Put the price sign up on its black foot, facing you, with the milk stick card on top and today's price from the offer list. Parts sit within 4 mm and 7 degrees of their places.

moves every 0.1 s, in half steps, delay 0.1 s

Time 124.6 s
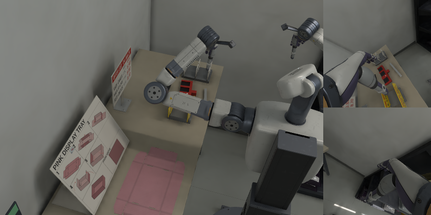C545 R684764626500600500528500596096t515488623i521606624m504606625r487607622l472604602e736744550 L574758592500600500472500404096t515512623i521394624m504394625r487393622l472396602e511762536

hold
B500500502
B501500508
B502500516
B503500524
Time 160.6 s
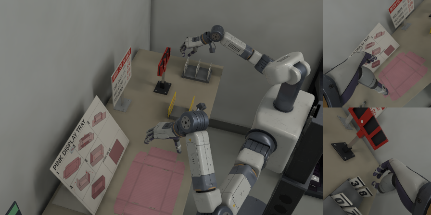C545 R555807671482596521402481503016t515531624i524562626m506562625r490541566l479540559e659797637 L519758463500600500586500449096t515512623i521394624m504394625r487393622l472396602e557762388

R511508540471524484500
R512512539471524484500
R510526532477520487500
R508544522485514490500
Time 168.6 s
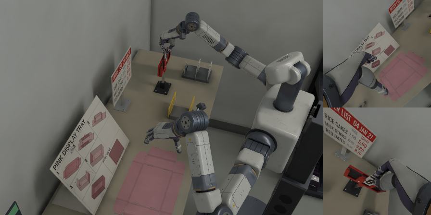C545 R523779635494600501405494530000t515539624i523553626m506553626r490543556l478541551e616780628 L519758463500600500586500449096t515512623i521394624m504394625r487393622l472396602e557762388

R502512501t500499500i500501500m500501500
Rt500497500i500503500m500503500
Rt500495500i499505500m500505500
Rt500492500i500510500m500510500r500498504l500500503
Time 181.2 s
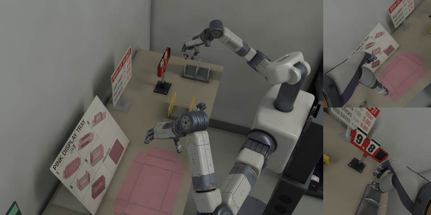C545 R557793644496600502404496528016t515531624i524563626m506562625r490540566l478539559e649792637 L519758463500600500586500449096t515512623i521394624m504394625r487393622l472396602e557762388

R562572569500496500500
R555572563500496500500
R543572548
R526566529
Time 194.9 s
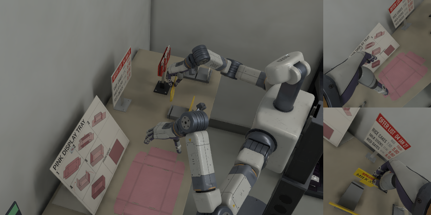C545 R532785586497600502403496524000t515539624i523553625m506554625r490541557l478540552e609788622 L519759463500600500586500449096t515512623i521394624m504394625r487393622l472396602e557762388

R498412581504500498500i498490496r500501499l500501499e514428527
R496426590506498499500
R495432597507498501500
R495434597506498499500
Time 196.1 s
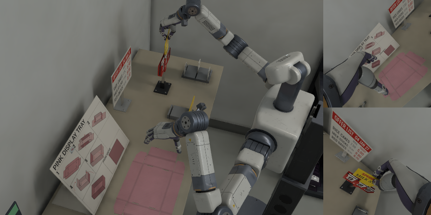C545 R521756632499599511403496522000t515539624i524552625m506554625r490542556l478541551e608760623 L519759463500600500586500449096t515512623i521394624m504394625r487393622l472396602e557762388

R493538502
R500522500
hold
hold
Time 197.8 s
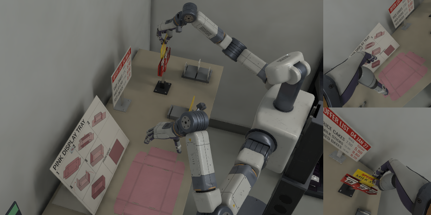C545 R520761632498599512405494531000t515539624i524552626m506554625r489543556l478541551e609765624 L519758463500600500586500449096t515512623i521394624m504394625r487393622l472396602e557762388

R500510500
R500508497
R498508496497500500500
R500510503493500502500
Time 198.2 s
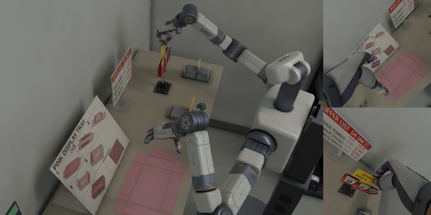C545 R520763632498599512405494531000t515539624i524552626m506554625r489543556l478541551e609766624 L519758463500600500586500449096t515512623i521394624m504394625r487393622l472396602e557762388

R502514510490500502500
R504514511492500501500
hold
R497514503
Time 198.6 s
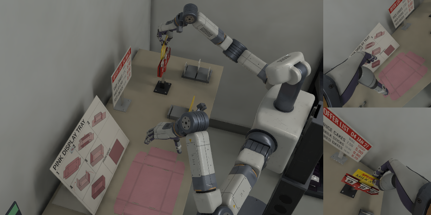C545 R520763632496600508405494531000t514539624i524552626m506554625r489543556l478541551e610767625 L519758463500600500586500449096t515512623i521394624m504394625r487393622l472396602e557762388

Rt504516494i497489495m500494497
hold
R497506503
R499494502501500498500
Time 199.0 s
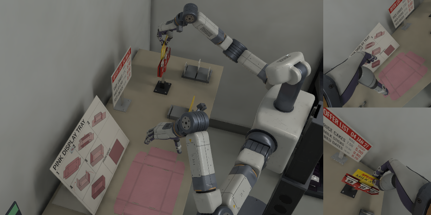C545 R520763633496600507405494531000t515539624i524551625m507554625r489543556l478541551e610767625 L519758463500600500586500449096t515512623i521394624m504394625r487393622l472396602e557762388

R497486500504500498500
R497480495507500498500
R498484493507500498500
R501490496506500499500
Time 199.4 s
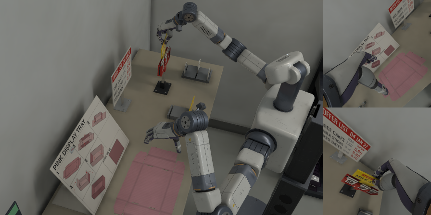C545 R520761632498599510405495531000t515539624i524552625m507554625r489543556l478541551e608764624 L519759463500600500586500449096t515512623i521394624m504394625r487393622l472396602e557762388

hold
hold
hold
hold
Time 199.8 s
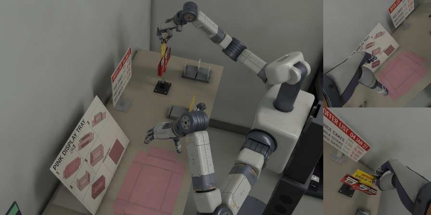C545 R520760632498599512405494531000t515539624i524552625m507554625r489543556l478541551e609764624 L519758463500600500586500449096t515512623i521394624m504394625r487393622l472396602e557762388

hold
hold
hold
hold
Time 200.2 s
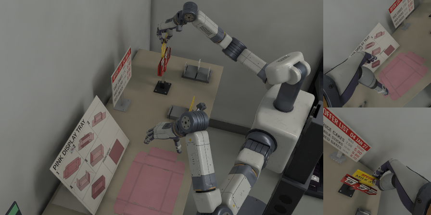C545 R520760632498599512405494531000t515539624i524552625m507554625r489543556l478541551e609764624 L519758463500600500586500449096t515512623i521394624m504394625r487393622l472396602e557762388

hold
hold
R498500499501504498500
R498502499503508500500
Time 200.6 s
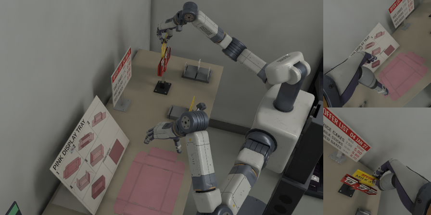C545 R520760632498599512405494531000t515539624i524552625m507554625r489543556l478541551e608764624 L519758463500600500586500449096t515512623i521394624m504394625r487393622l472396602e557762388

R498502499502510501500e502496501
R498502499502508501500
R500506500
R500512500502502501500
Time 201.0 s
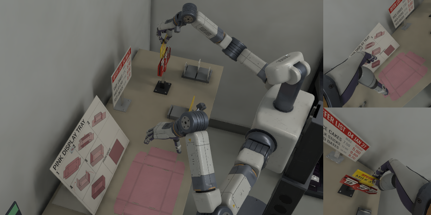C545 R520760632498599513407494537000t515539624i524552625m507554625r489543556l478541551e609764624 L519759463500600500586500449096t515512623i521394624m504394625r487393622l472396602e557762388

R500514500
R500512500
R500508497
R499506494
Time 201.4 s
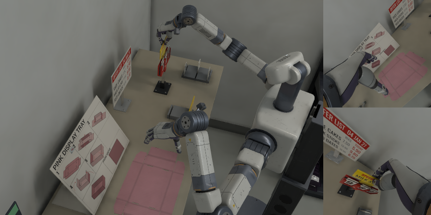C545 R520763632498599514407493537000t515539624i524552625m507554625r489543556l478541551e609765624 L519758463500600500586500449096t515512623i521394624m504394625r487393622l472396602e557762388

R500508500494500501500
R502512507490500502500
R504510511490500502500
hold
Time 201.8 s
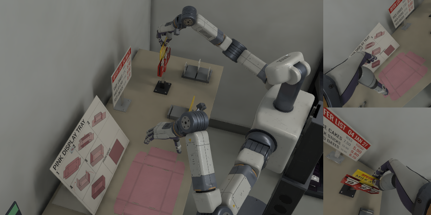C545 R520765632497599510408494538000t515539624i524552625m507554625r489543556l478541551e610767625 L519759463500600500586500449096t515512623i521394624m504394625r487393622l472396602e557762388

hold
R498498499
hold
Rt504516494i497488494
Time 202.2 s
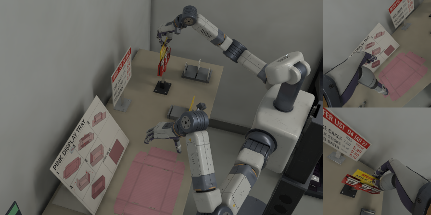C545 R520765633497600508407494537000t515539624i524552625m507554625r489543556l478541551e610767625 L519758463500600500586500449096t515512623i521394624m504394625r487393622l472396602e557762388

hold
hold
hold
hold
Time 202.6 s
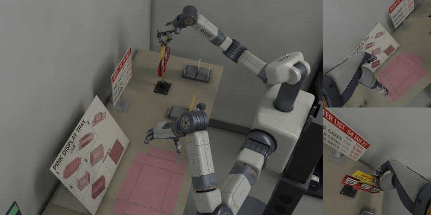C545 R520765633497600508407494537000t515538624i525551625m507554625r489543556l478541551e610767625 L519758463500600500586500449096t515512623i521394624m504394625r487393622l472396602e557762388

R502512507496504502500
R503522513492506504500t503512496i496492496m499496498
R503522513t501504499i498497499m500498499
R502510507496502502500t500499500i501501500m500501500
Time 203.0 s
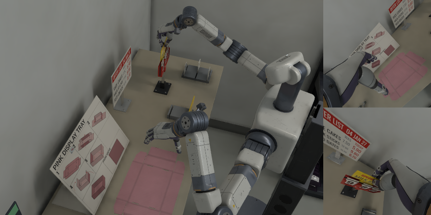C545 R520767634496600506408494539000t515538624i525551625m507554625r489543556l478541551e611769626 L519759463500600500586500449096t515512623i521394624m504394625r487393622l472396602e557762388

Rt500497500i501503500m500503500
Rt500495500i501505500m500505500
Rt500493500i500510500m500507500r500498504l500500503
Rt500496500i499508500r500499504l500499503
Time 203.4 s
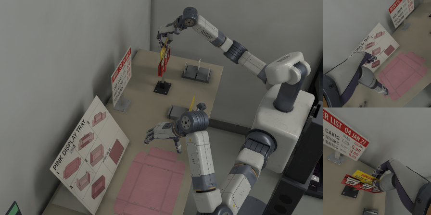C545 R520768634495600504409494540008t515534624i526555625m507559625r489543556l478541551e612770626 L519759463500600500586500449096t515512623i521394624m504394625r487393622l472396602e557762388

R500500500i498505500m499503500r500498507l501498506
Rl501499503
Rr500500503l500500503
Rr500500502l500500502
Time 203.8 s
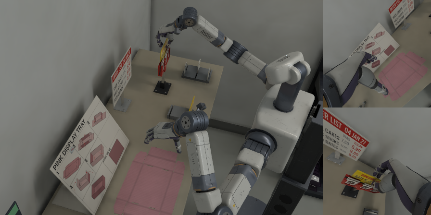C545 R520768634495600504409494540016t515531624i524562625m506563625r490540563l478540556e612770626 L519758463500600500586500449096t515512623i521394624m504394625r487393622l472396602e557762388

R500490500r500500502
R500472500l501500501
R513456500t500488500i500513500m500512500r500500501l501500501
R536452504t500478500i500521501m500520501
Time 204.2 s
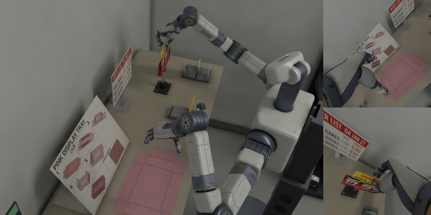C545 R520766635495600504409494540017t515531624i524562625m506563625r490540565l478540558e611769626 L519758463500600500586500449096t515512623i521394624m504394625r487393622l472396602e557762388

R565464509t500481500i500519500m500519500
R589484514
R603500517
R607506518e582526542
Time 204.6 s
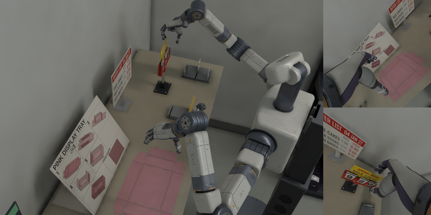C545 R533759636495600505409493540059t515510625i524584625m506584625r490541566l479540559e620769631 L519759463500600500586500449096t515512623i521394624m504394625r487393622l472396602e557762388

R604506515e583520537
R602506514
R589504511
R569502510e559506517
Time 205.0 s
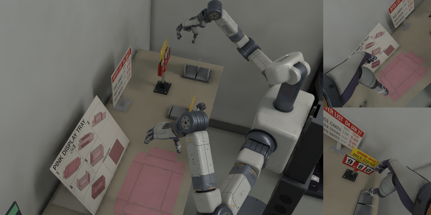C545 R553760639495600505409493540060t515509625i524584625m506585625r490541566l479540559e636773638 L519759463500600500586500449096t515512623i521394624m504394625r487393622l472396602e557762388

R542502506e547494512
R520502504e532488508
Re517492504
R500500500
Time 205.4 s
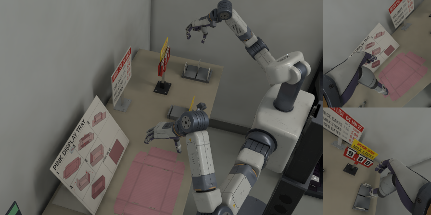C545 R561761640495600505409494540060t515509625i524584625m506585625r490541566l479540559e643772640 L519758463500600500586500449096t515512623i521394624m504394625r487393622l472396602e557762388

hold
hold
hold
hold
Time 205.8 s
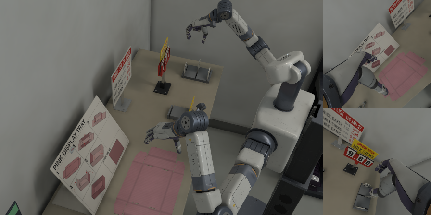C545 R561761640495600504409494540060t515509625i524584625m506585625r490541566l479540559e643772640 L519759463500600500586500449096t515512623i521394624m504394625r487393622l472396602e557762388

hold
hold
hold
hold
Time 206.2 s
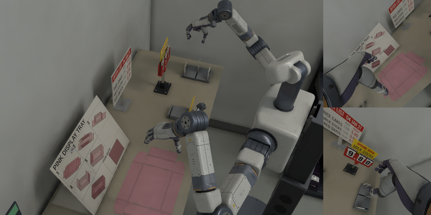C545 R561761640495600504409494540060t515509625i524584625m506585625r490541566l479540559e643772640 L519759463500600500586500449096t515512623i521394624m504394625r487393622l472396602e557762388

hold
hold
hold
hold
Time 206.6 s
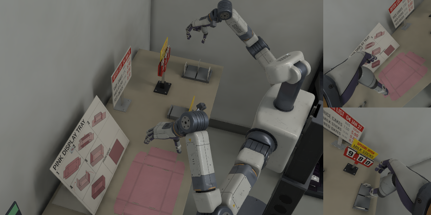C545 R561761640495600504409494540060t515509625i524584625m506585625r490541566l479540559e643772640 L519758463500600500586500449096t515512623i521394624m504394625r487393622l472396602e557762388

done
